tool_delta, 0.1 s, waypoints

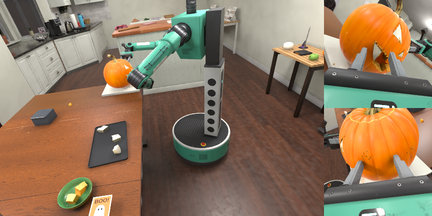R -426 516 1677, -24 42 -87, -96 1 27, 70. L -342 571 1447, -78 -13 61, 59 -47 65, 50. Base. Camera 1489, -7 54 84, 99 12 0

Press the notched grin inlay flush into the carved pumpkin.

R499499503500501501499 L486467499509482489500 B500500500
